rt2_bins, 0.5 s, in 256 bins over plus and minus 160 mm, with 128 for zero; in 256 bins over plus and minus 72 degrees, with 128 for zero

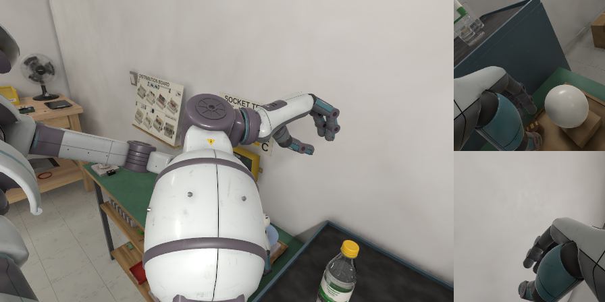R 650 -430 562, 71 -26 -65, 61 -23 76, 25, tips 22 35 153, 30 80 155, 6 81 155. L 653 -304 49, 1 -1 -100, 20 98 -1, 33, tips 22 -32 154, 34 -85 155, 9 -85 154. Base. Camera 190 -689 772, 57 69 -45, 78 -62 4

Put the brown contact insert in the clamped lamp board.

0 128 128 128 128 128 128 201 128 128 128 128 128 128 128 128 128 128 128 126 128 128 128 203 128 123 128 128 133 128 128 132 128 128 128 128
